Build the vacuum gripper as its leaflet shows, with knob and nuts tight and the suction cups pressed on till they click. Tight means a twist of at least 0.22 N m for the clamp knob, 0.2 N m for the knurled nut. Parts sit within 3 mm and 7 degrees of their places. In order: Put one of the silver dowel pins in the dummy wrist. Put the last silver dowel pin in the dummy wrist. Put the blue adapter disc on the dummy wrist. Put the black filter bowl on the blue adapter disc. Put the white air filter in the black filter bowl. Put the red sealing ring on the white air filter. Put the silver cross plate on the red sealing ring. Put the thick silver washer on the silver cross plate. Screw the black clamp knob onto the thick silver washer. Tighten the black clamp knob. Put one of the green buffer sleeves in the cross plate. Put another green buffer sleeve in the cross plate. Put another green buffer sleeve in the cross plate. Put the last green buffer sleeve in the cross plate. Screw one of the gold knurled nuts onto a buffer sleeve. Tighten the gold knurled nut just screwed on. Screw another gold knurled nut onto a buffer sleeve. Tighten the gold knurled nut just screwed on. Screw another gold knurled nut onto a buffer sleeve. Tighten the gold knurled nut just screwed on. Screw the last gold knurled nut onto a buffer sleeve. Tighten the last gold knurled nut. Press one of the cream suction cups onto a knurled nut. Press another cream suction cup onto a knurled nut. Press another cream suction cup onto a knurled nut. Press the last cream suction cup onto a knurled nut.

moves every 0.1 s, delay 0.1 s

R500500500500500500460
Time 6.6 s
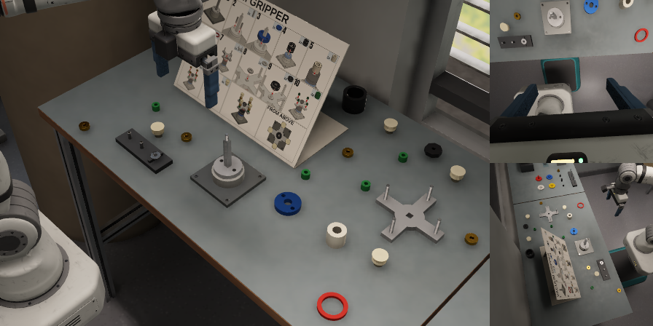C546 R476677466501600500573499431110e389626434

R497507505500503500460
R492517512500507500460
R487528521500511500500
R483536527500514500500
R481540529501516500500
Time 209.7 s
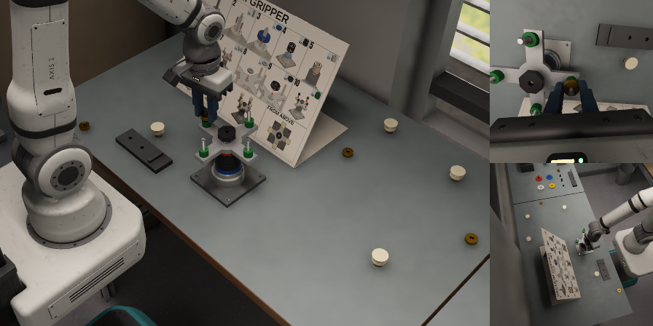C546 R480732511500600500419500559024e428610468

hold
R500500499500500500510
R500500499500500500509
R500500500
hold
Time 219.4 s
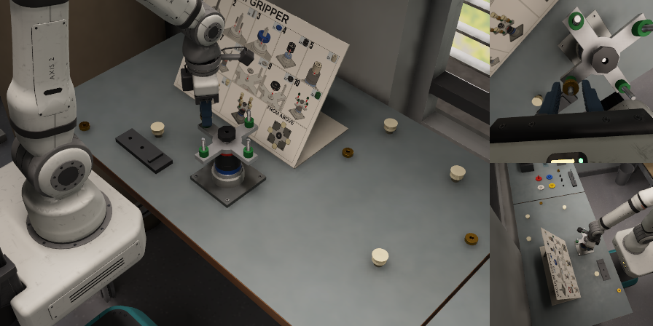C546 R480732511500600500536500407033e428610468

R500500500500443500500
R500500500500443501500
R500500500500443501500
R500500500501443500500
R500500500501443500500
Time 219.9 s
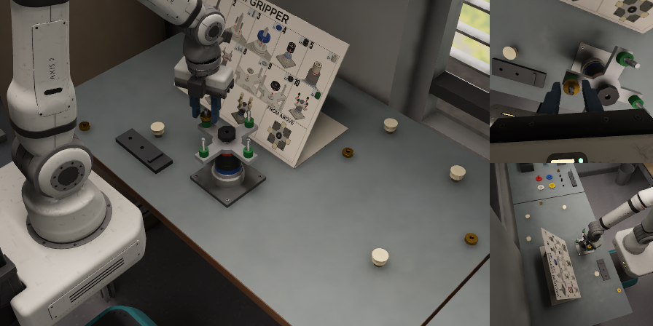C546 R480733511500600500596500473033e428611468

R500500499500443500500
R500500500500443500500
R500500500501443500500
R500499500501443501500
R500500500500443501500
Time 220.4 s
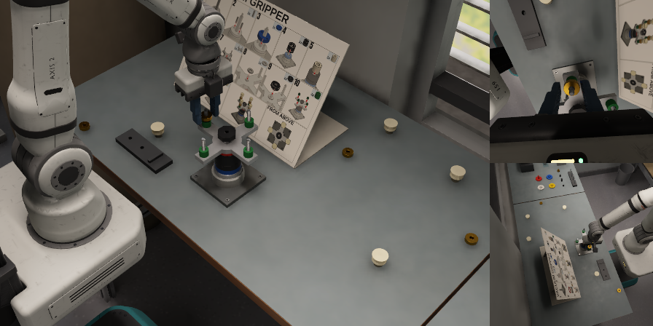C546 R480733511500600500566500575033e428610468

R500500500500443500500
R500500500501443500500
R500499500501443500500
R500500500500455500500
R500500500500477500500
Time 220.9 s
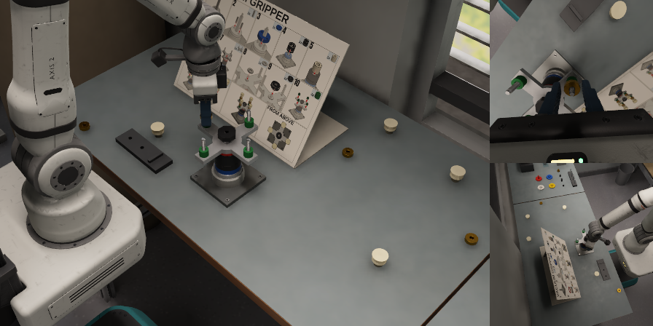C546 R480732511500600500480500598033e428610468

hold
hold
R500500500500500500480
hold
hold
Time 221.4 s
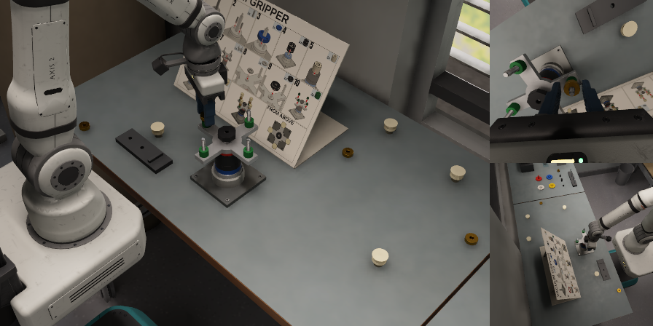C546 R480733511500600500460500592032e428610468

hold
hold
hold
R500500499500512500500
R500500499500534500500
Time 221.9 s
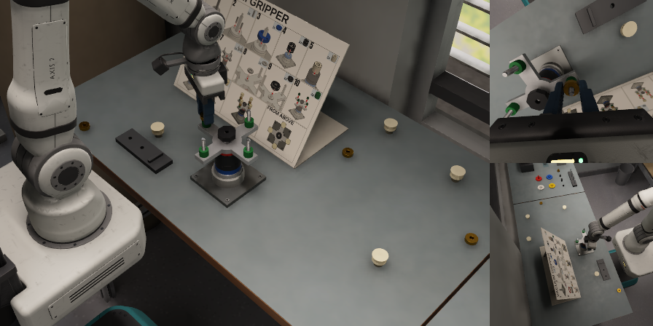C546 R480733511500600500465500594024e428610468

R500500499500551500500
R500500499499557500500
R500500499499557500500
R500500499499557499500
R500500499499557500500
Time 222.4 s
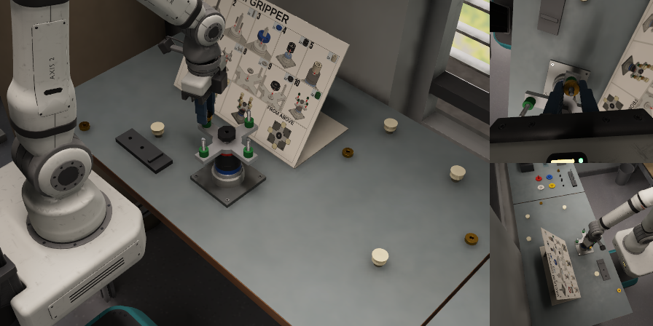C546 R480733512500600501557499582024e428610468

R500500499499558500500
R500500498499558500500
R500500498499557500500
R500500498499557500500
R500500498499557500500
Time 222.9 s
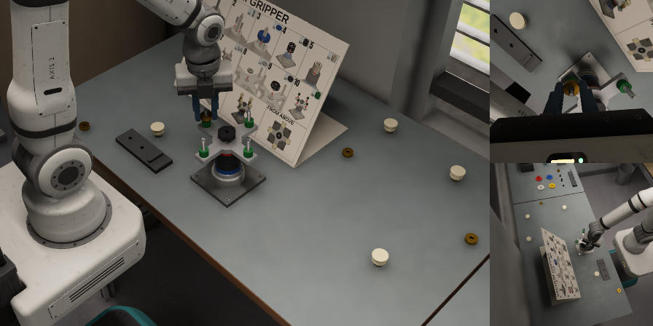C546 R480733512500600501600500504024e428610468

R499500498499557500500
R499500498499557501500
R499500498499557501500
R499500498499557501500
R499500499499557500500
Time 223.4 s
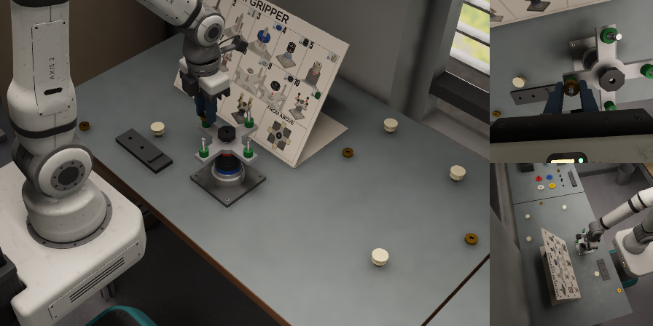C546 R480733512500600501555500417024e428610468

R499500499499558500500
R499500499499558501500
R499500499499557501500
R499500499499557500500
R499500499499557500500
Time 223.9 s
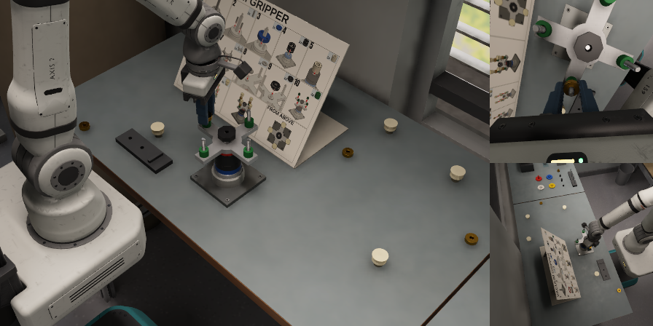C546 R480733511500600501448501414024e428610468

R499500499499557500500
R499500499499558500500
R499500499499546500500
R499500500500524501500
hold
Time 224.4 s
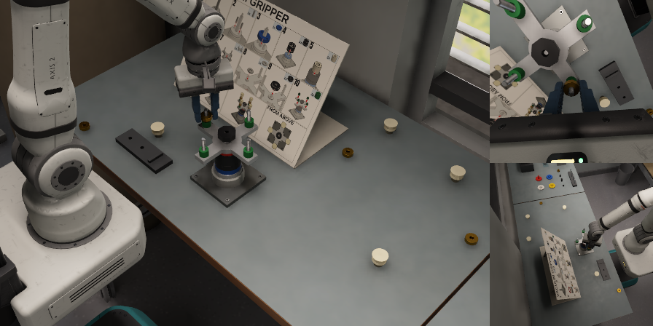C546 R480733511500600500403500477025e428610468

R499500499500502500500
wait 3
R499500499500501500510
R499500499500501500509
hold
R500500500499500500500
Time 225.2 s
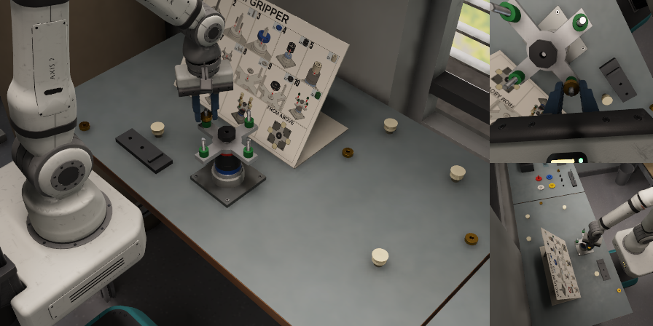C546 R480733511500600500402500479032e428610468

hold
hold
hold
hold
R500485500
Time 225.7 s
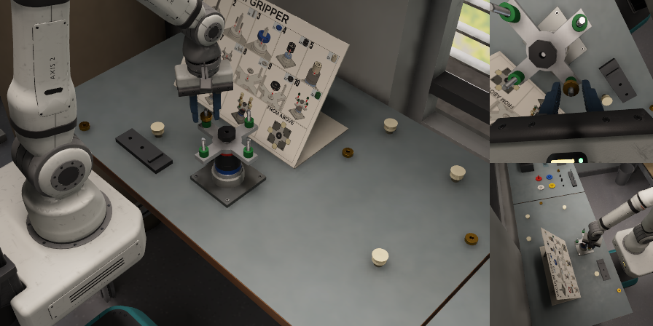C546 R480733511500600500402500479034e428611469

R498472501500499500511
R487466504500496500500
R474472509499491500500
R463491515499486500500
R456510517498484500500
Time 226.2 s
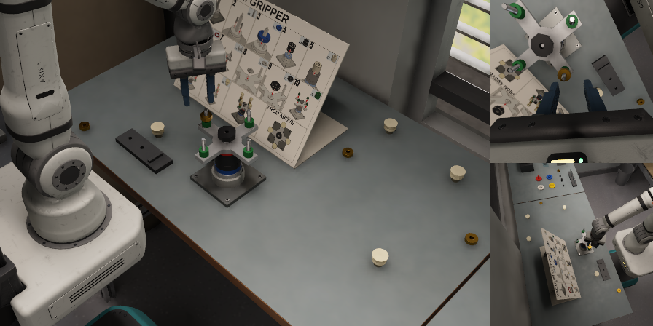C546 R473720514501600499404500471045e418609461

R454522518498483500500
R454526518499483499500
R454527517499483499500
R454527517499483500500
R454527518499483500500
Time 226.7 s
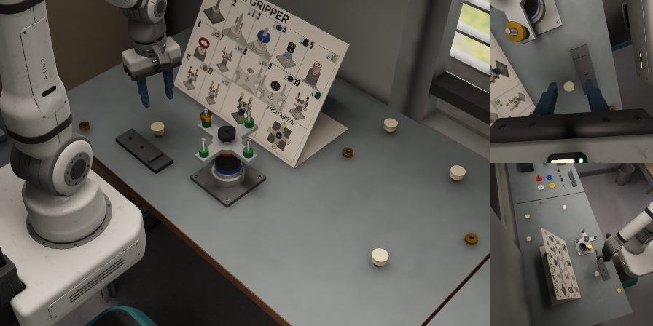C546 R449732523504600496417501444045e418609466

R454527518499483500500
R454527518499483500500
R454527518499483499500
R454527518499483499500
R454527518499483499500
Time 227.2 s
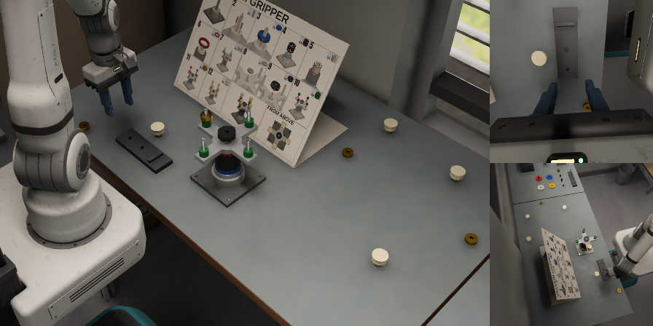C546 R425745532507600495438500421045e416612483

R457527517499484500500
R462527515500486500500
R473525511500490500500
R483522506500494500500
R493513503
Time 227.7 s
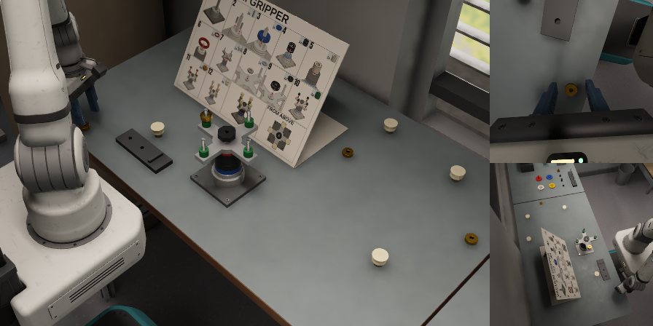C546 R407758540510599495458500409045e407619500

R498505501
hold
hold
R497505504
R495511507
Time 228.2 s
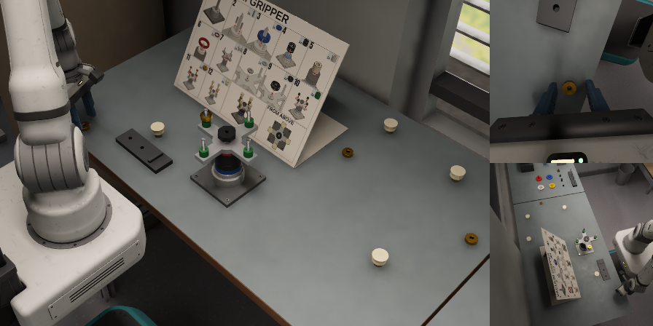C546 R406761540510599496459500409045e407620502

R496515506
R499515502
R501509499
hold
hold
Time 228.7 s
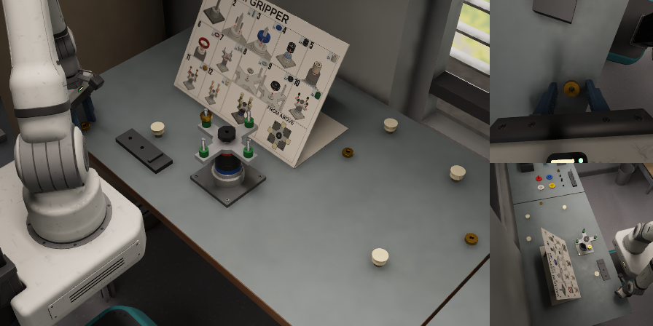C546 R404767542510599496459500409045e405624508

R500500500500499500469
R500500500
hold
hold
hold
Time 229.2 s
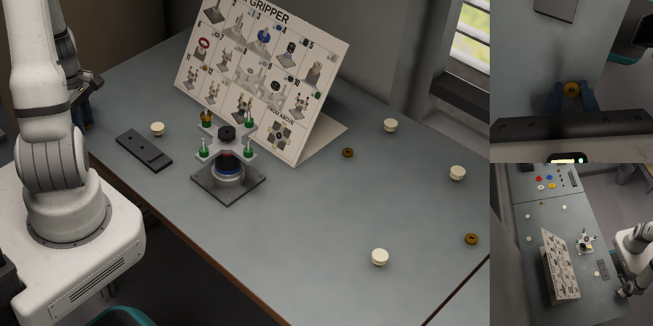C546 R404767542510599496460500408025e405624508

hold
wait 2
R500495500
R501489499
R509481497500497500500
R520474494500493500500
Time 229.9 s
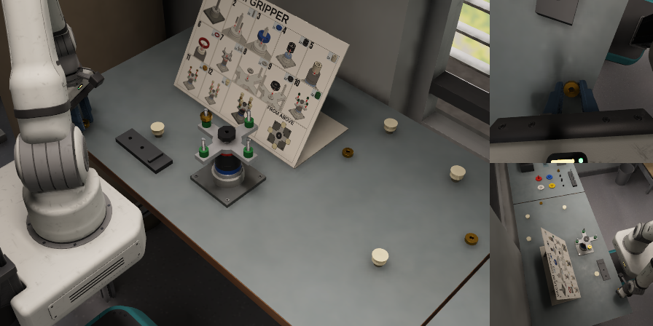C546 R406763541510599496462500408024e406621504

R532472490500488501500
R541472487500484500500
R546474486500482500500
R547474486500482500500
R546474486500482499500
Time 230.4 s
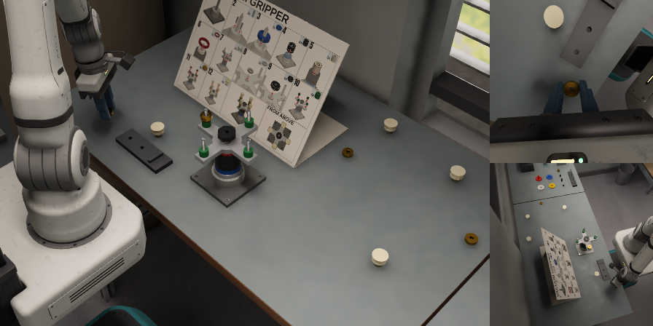C546 R426749535509600499488500401024e417613485

R546473486500482499500
R546474486499482499500
R547474486499482500500
R547474487500482500500
R547474487500482499500
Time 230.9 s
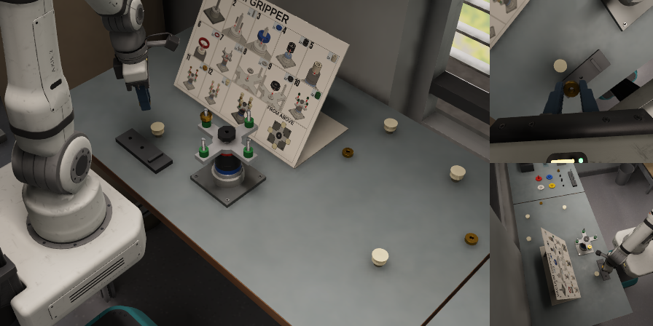C546 R450735528509600502520501402024e419610468

R547474487500482499500
R547474487500482499500
R547473486500482499500
R547474486499482499500
R547474487499482500500
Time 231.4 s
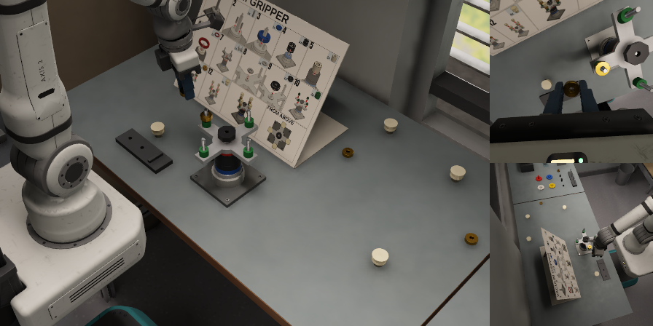C546 R474722521509599506551500414024e419609462

R548475487500482500500
R549480486500482500500
R547488486500482499500
R541506488500484499500
R532523491500488499500
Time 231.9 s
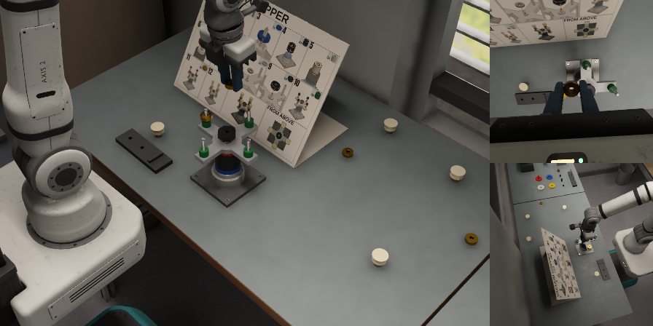C546 R496713514507599508573500432024e424610464

R519529494500493500500
R508525498
R501514499500499499500
R500505500
hold
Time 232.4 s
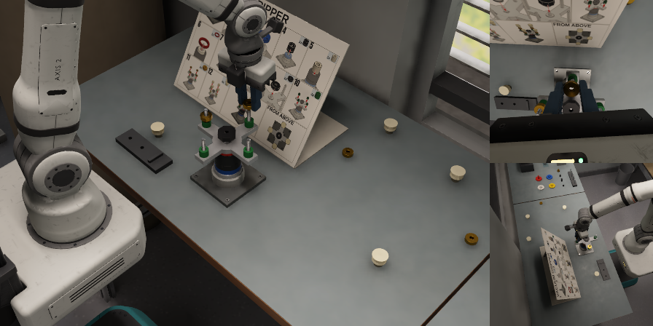C546 R503724512507599509579500439024e435612469

hold
R500501499
R500502498
R500504498
R500505499
hold
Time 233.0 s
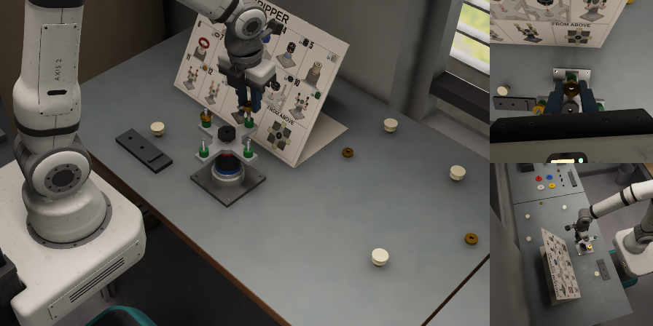C546 R503726512507599509579500439024e435612469

R500501500
hold
hold
R500506500
R500512500
R500514500
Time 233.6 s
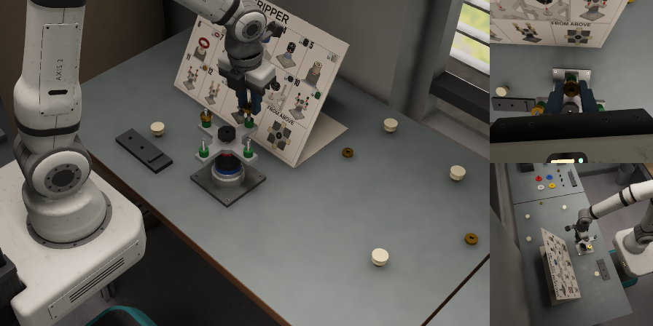C546 R503728512507599509579500439024e437612470

R500510500
R500505500
hold
hold
R500501500500500500512
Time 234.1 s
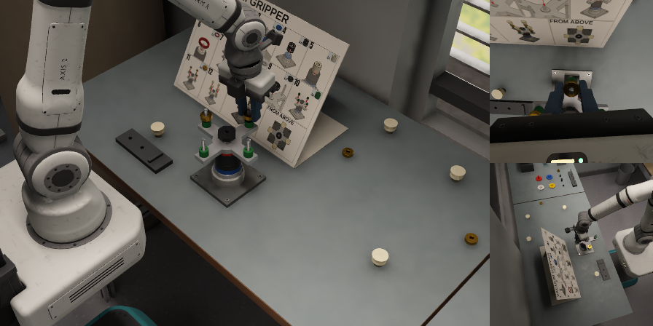C546 R503731512507599509579500439024e438613471

hold
hold
hold
R500500499497500502500
R499499498493500506500
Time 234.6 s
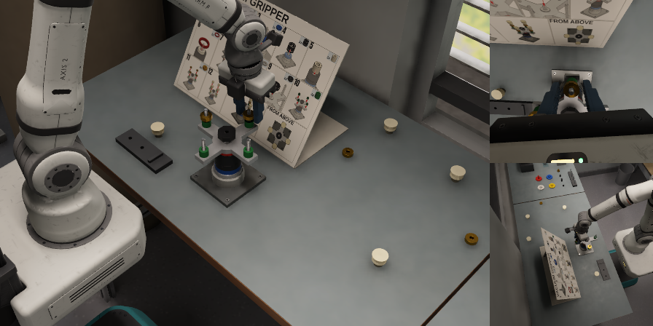C546 R503732512506600507579500439036e439613472

R499499499492490506497
R499499499495471503500
R500499499499457501500
R500499499500452500500
R500500500501452500500
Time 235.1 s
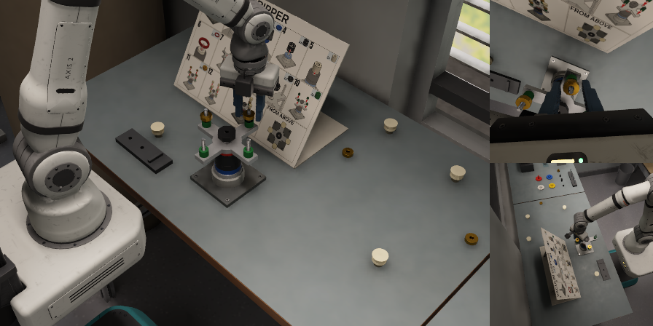C546 R503731511500600500599500487033e442614474

R500500501501452500500
R500500500501452500500
R500500500500452500500
R500500500500452500500
R500500500500451500500
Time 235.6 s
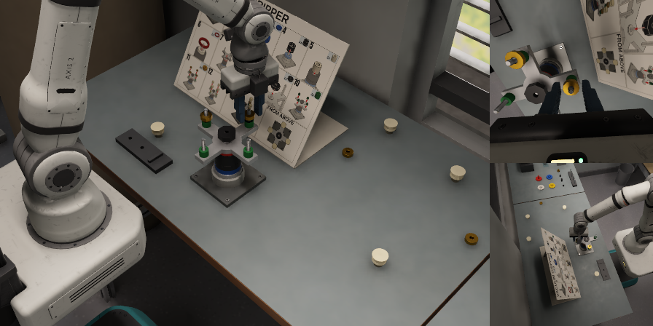C546 R503731511500600500574500567033e442614474

R500500500501451500500
R500500500501452500500
R500500500500463500500
R500500500500481500500
hold
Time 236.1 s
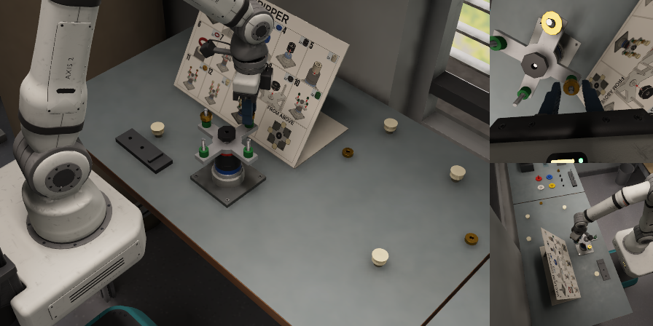C546 R503731511500600500515500599033e442614474

hold
R499499500500500500480
hold
hold
hold
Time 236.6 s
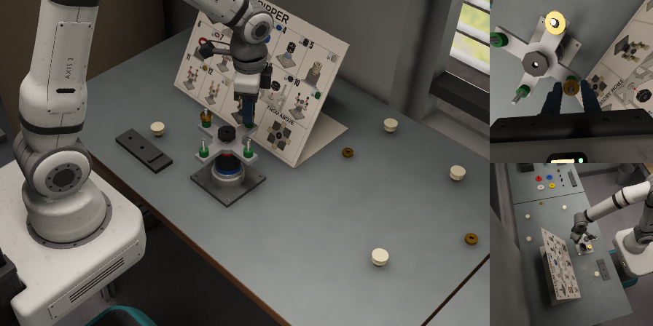C546 R503731511500600500513500599025e441614474

hold
hold
R500500500500512500500
R500500500500534500500
R500500500500551500500
R500500500499557500500
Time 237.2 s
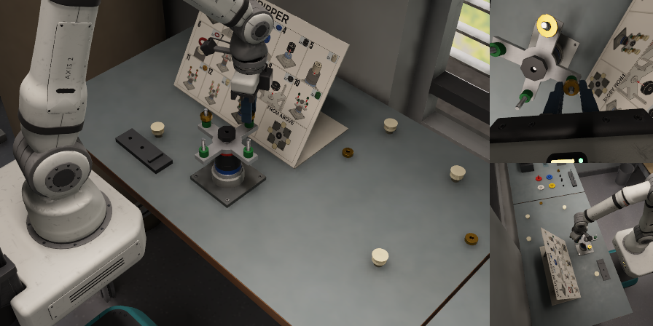C546 R503731511500600500534500594024e441614474

R500500500499557500500
R500500500499557500500
R500500500499557500500
R500501500499557500500
R500501500499557500500
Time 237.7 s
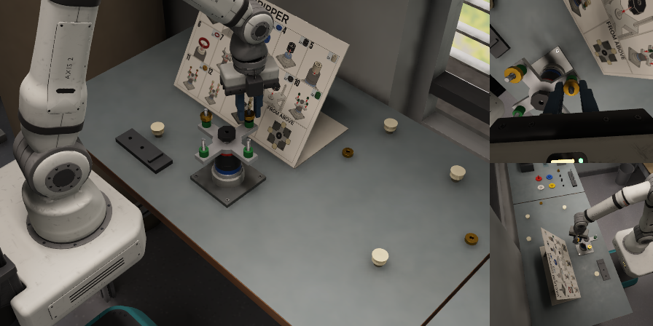C546 R503731511500600500600500510024e441614474

R500501500500557500500
R500501500500558500500
R500501500500558500500
R500501500499557500500
R500501500499557500500
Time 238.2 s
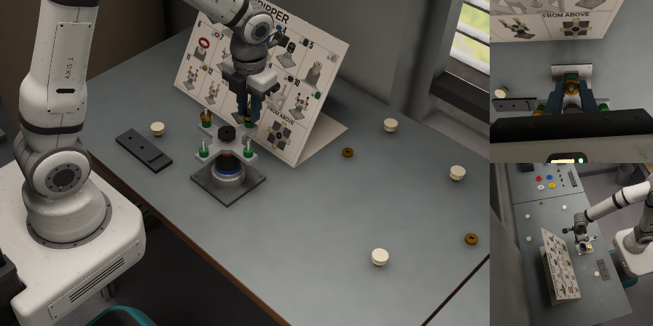C546 R503731511500600500559500419024e442614474

R500501500499557500500
R500501500500557500500
R500501500499557500500
R500501500499558500500
R500501500499558500500
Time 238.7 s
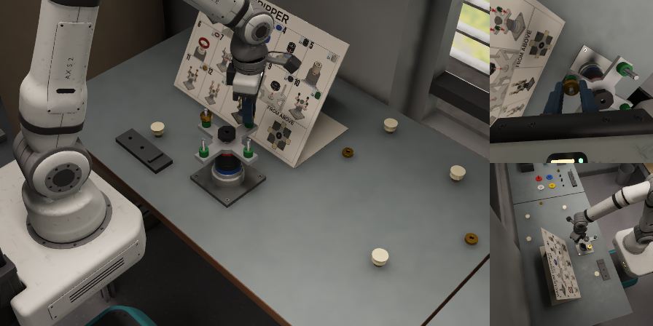C546 R503731511500600500462500408024e442614474

R500501500499557499500
R500501500499557500500
R500501500499557500500
R500501500499557500500
R500501500499557500500
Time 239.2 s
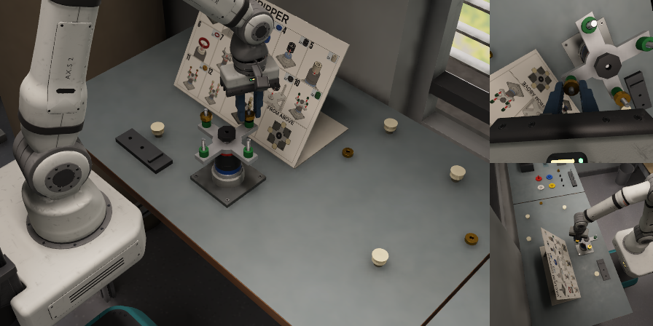C546 R503731511500600500403500475024e442614474

R500501500500558500500
R500501500500558500500
R500501500499545500500
R500501500499523500500
hold
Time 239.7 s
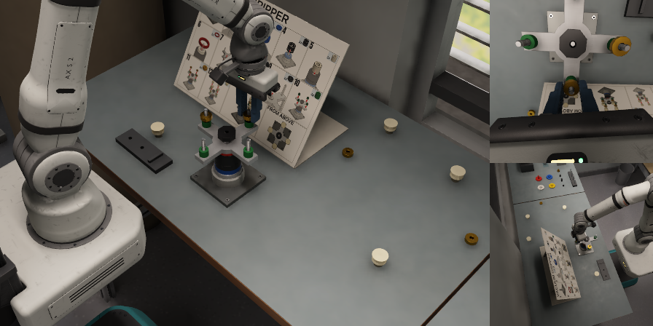C546 R503732511500600500428500569024e442614474

hold
hold
R500501500500499500510
R500501500500499500509
hold
hold
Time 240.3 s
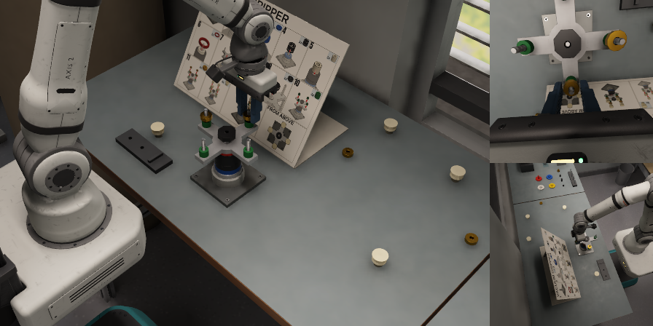C546 R503732511500600500429500570032e442614474

hold
hold
R500500500500488500500
R500500500500466500500
R500500500501450500500
R500499500501444500500
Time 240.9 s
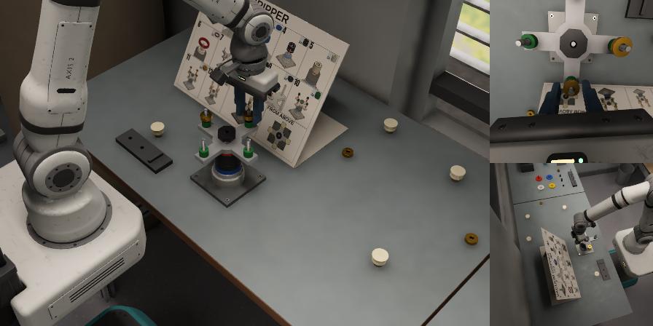C546 R503732511500600500411500545033e442614474

R500499500501443500500
R500500500500443500500
R500500500500443500500
R500500500500443501500
R500500500501443501500
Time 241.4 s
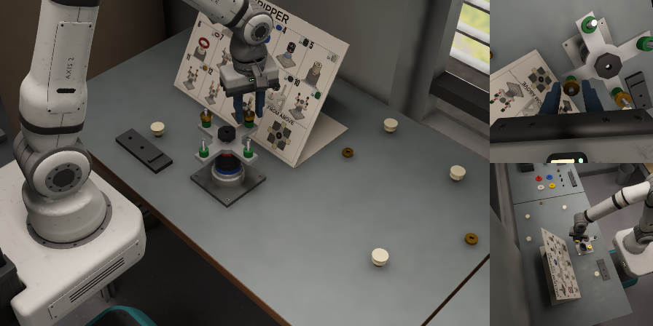C546 R503732511500600500415500447033e442614474

R500500500501443501500
R500499500501443500500
R500499500500443500500
R500500500500442500500
R500500500501442500500
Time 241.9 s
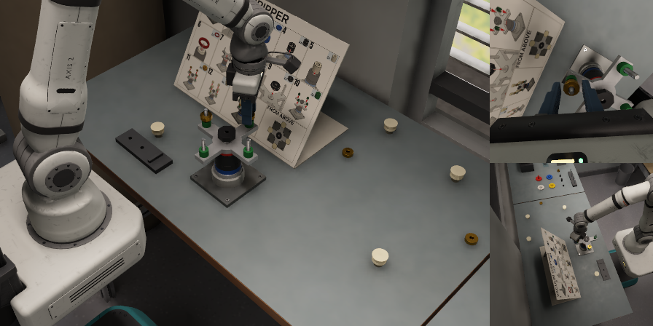C546 R503732511500600500502500400033e442614474

R500500500501443500500
R500500499500443500500
R500500500500443500500
R500500500500443501500
R500499500500443500500
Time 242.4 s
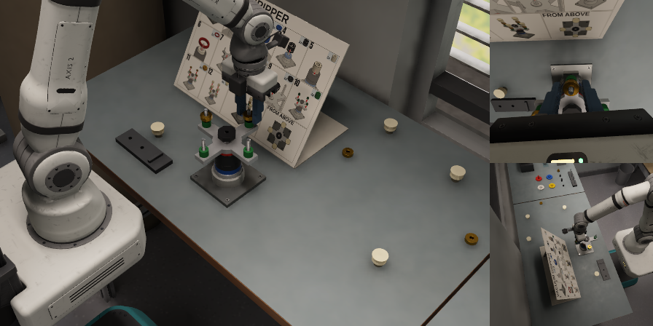C546 R503732511500600500587500450033e442614474

R500500500501443500500
R500500500501443500500
R500500499500443500500
R500499500500443500500
R499499500500443501500
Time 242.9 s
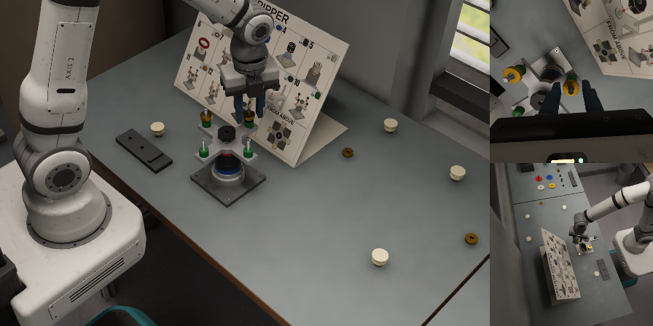C546 R503732511500600500592500539033e442614474

R500500500501443501500
R500500500501443500500
R500500500501443500500
R500500500501443500500
R500500500501455500500
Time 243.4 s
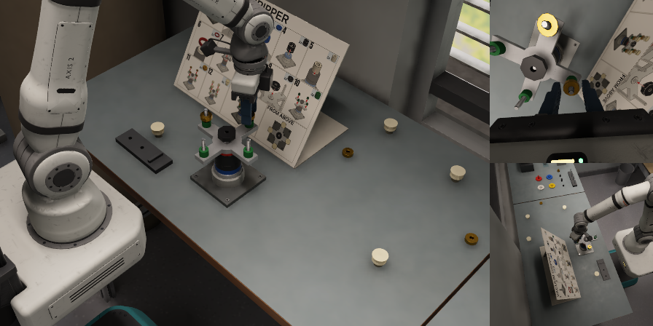C546 R503732511500600500504500600033e442614474

R500500500500477500500
hold
hold
R500500500500500500480
hold
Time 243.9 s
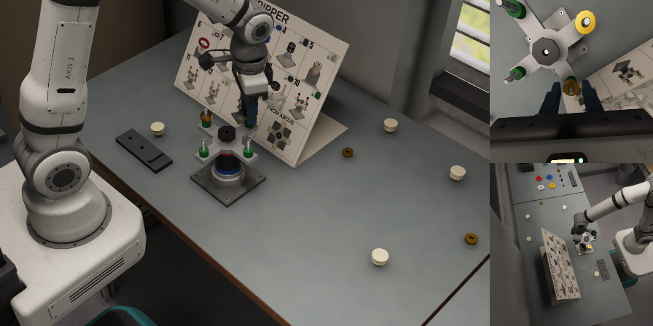C546 R503732511500600500473500596033e442614474

R500499500
hold
hold
hold
R500499500500513500500
